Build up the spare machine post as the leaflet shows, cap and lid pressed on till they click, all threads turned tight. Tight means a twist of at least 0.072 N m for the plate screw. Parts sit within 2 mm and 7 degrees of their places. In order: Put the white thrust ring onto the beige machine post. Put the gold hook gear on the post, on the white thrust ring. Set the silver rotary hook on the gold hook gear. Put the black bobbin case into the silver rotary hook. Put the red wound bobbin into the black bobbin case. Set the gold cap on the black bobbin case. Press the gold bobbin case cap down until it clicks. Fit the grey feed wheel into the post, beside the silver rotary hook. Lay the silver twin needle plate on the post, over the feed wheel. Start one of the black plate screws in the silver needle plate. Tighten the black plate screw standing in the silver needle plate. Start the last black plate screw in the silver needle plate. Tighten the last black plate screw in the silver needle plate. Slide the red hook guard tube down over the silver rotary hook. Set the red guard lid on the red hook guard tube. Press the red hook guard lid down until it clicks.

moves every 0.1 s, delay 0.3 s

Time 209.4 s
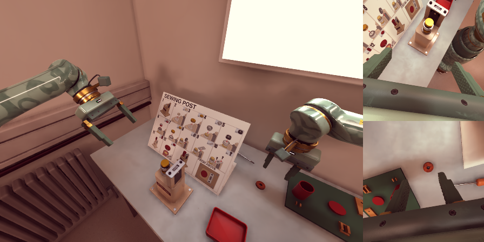C536 R583601320499600501426499567053e630544263 L454572340562575478466500406110e384544290

R553516497500493499500
R540520498500495500500
R524522499500497500500
R510515500
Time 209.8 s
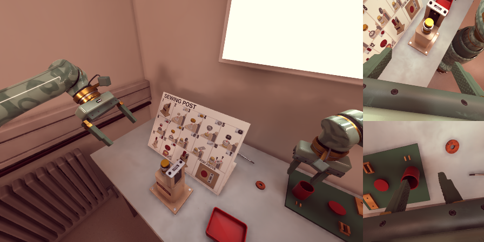C536 R606608319499600501419499559053e635545252 L454572340562575478466500406110e384544290

R503505500
hold
hold
hold
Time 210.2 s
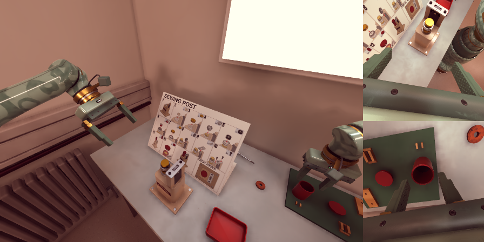C536 R612614319499600501417499556053e635546250 L454572340562575478466500406110e384544290

hold
R499499500
hold
R499499500
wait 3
R500509498
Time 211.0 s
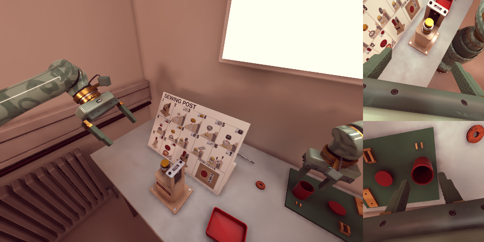C536 R612614319499600501418499557053e635546250 L454572340562575478466500406110e384544290

R499519497499500500500
R499523497
R500520498
R500512499
R500504499
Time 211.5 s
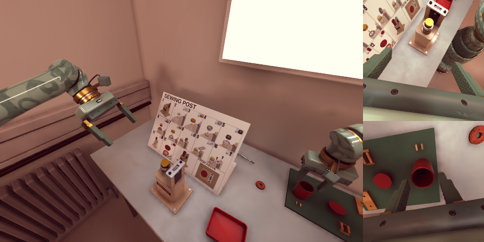C536 R612618318499600500418499557053e635547251 L454572340562575478466500406110e384544290

hold
R500500500500499500487
hold
hold
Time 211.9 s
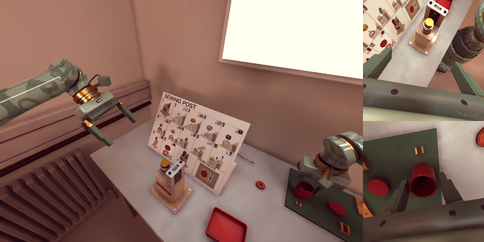C536 R612624318499600500418499557053e635549251 L454572340562575478466500406110e384544290

hold
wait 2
R499483500
R498466500
R491454500500501500500
